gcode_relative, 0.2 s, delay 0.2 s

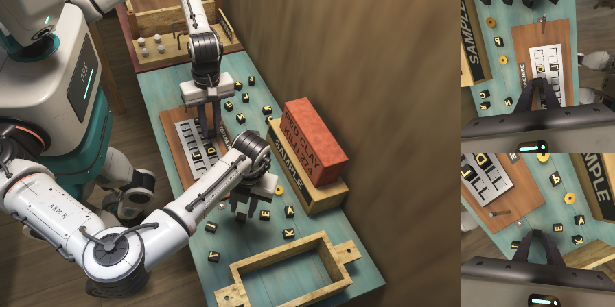R 504 -219 59, 0 1 -100, 93 -36 0, 33. L 426 10 95, 4 -11 -99, -95 -33 0, 25. Base. Camera 437 -598 845, 4 57 -82, 100 -4 3

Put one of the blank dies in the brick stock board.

T2 G91 G1 X-0.7 Y-0.3 Z-2.7 A0.0 B0.0 C0.0 S0.3
